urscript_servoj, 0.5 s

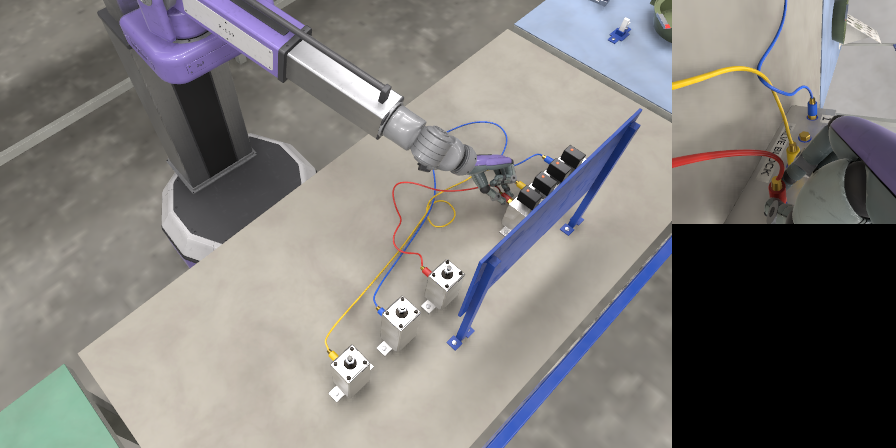R joints -15 79 226 49 -38 -125, 852 296 51, 74 3 -67, -6 100 -2, 0, tips 16 41 121, 15 64 123, 7 32 69, -8 28 64, -17 31 56. Torso joints 633. Base. Camera 1171 -386 1053, -43 30 -85, 63 78 -4
servoj([-0.2596, 1.3780, 0.226, 0.8612, -0.6568, -2.1778])
rq_move(255)
set_thumb([0.016, 0.041, 0.121])
set_index([0.015, 0.064, 0.123])
set_middle([0.007, 0.032, 0.069])
set_ring([-0.008, 0.028, 0.064])
set_little([-0.017, 0.031, 0.056])
set_torso([0.633])
set_base([0.000, 0.000, 0.0000])

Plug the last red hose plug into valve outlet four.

servoj([-0.2576, 1.3769, 0.229, 0.8632, -0.6522, -2.1809])
set_thumb([0.019, 0.072, 0.104])
set_index([0.021, 0.030, 0.109])
set_middle([0.007, 0.032, 0.070])
set_ring([-0.008, 0.028, 0.062])
set_little([-0.017, 0.032, 0.057])
set_base([0.000, 0.000, -0.0004])
